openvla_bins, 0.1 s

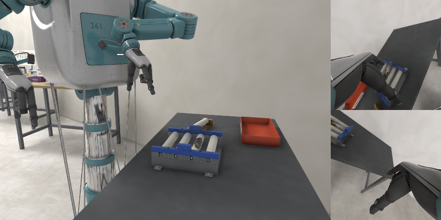R -355 21 598, 0 97 24, 74 15 -65, 72, tips 15 -12 123, 16 105 124, 6 44 74. L -84 -69 792, 0 97 24, -74 -16 65, 72, tips 15 12 123, 16 -106 124, 6 -44 74. Base. Camera 359, 0 -97 -24

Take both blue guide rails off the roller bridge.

137 129 131 128 126 128 188 128 128 128 127 127 128 128 128 128 136 132 132 128 123 127 189 128 128 128 128 129 128 128 128 128 128 128 128
